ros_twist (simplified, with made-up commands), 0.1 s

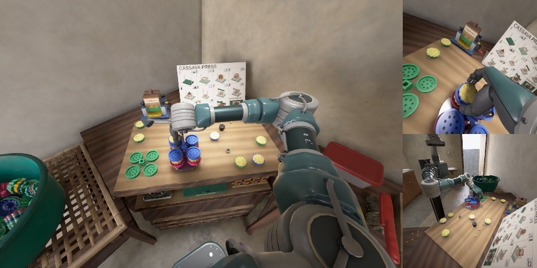R 527 -125 116, 4 14 -99, 97 -26 0, 60, tips 15 9 124, 24 84 125, 6 84 125, -10 40 60, -22 40 54. Base. Head -28 46. Camera 124 -42 555, 61 -32 -72, -47 -88 0

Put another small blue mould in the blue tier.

twist: {linear: {x: 0.000, y: 0.003, z: 0.067}, angular: {x: 0.00, y: 0.00, z: 0.00}}
gripper: {position: 0.063}
thumb: {thumb_x: 0.000, thumb_y: 0.000, thumb_z: 0.000}
index: {index_x: 0.000, index_y: 0.016, index_z: 0.000}
middle: {middle_x: 0.000, middle_y: 0.000, middle_z: 0.000}
ring: {ring_x: 0.000, ring_y: 0.000, ring_z: 0.000}
little: {little_x: 0.000, little_y: 0.000, little_z: 0.000}
cmd_vel: {linear: {x: 0.000, y: 0.000}, angular: {z: 0.00}}
head: {pan: 0.00, tilt: 0.00}
